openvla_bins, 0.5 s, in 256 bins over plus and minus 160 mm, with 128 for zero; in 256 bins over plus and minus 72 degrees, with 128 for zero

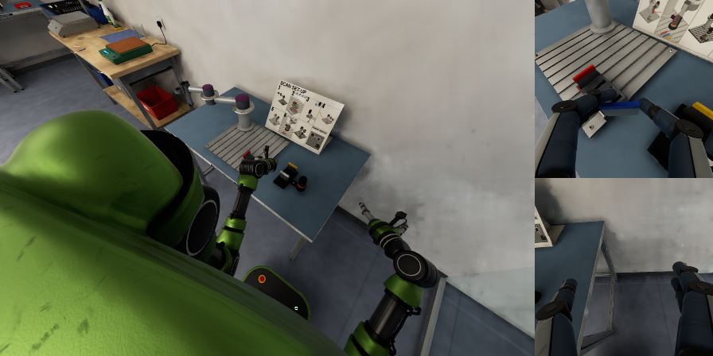R 422 143 658, 49 -23 84, 81 49 -33, 126, tips 0 -75 146, 12 74 147, -12 74 147. L -14 -91 914, -11 -27 96, 99 6 13, 39, tips 0 28 145, 12 -18 144, -12 -38 147. Base. Camera 1628, 0 -56 -83

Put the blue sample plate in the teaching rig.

128 128 128 128 128 128 255 128 128 128 128 128 128 128 128 128 86 97 149 127 98 85 48 128 128 128 128 129 128 128 128 128 128 128 128
